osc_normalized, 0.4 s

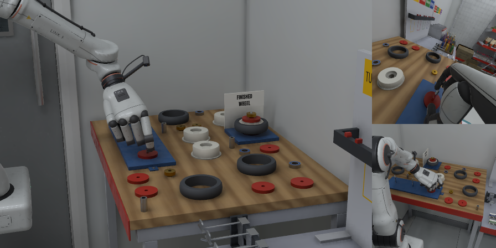R 513 -45 35, 28 0 -96, 2 -100 1, 28, tips 23 32 155, 23 100 157, 9 64 89, -14 61 79, -31 59 72. Base. Camera 219 -1579 590, 24 92 -30, 97 -26 -2

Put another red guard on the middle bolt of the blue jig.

[-0.013, -0.082, 0.318, -0.001, -0.005, 0.111, 0.54, -0.008, -0.004, 0.012, -0.007, 0.011, 0.006, 0.000, -0.011, 0.059, 0.002, -0.017, 0.042, 0.002, -0.013, 0.040, 0.000, 0.000, 0.000]
